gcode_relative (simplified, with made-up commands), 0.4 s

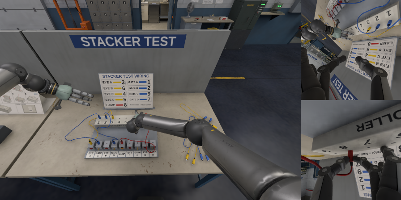R 665 42 78, 74 -24 -63, 33 95 2, 7, tips 0 -13 144, 23 80 144, 0 12 146, -23 81 144. L 615 364 313, 22 -73 -65, 61 62 -49, 23, tips 0 21 145, 23 -102 129, 0 -19 147, -23 -99 133. Base. Head 0 45. Camera 135 3 790, 70 0 -71, 0 -100 0

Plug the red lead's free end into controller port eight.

T1 G91 G1 X-0.4 Y0.0 Z0.7 A0.0 B0.0 C0.0 S26.9
T1 M100 (thumb) 0.0 -19.8 5.3
T1 M100 (index) 0.0 13.8 -8.4
T1 M100 (middle) 0.0 26.2 9.1
T1 M100 (ring) 0.0 10.7 -9.0
T2 G91 G1 X0.0 Y0.2 Z0.1 A0.0 B0.0 C0.0 S22.9
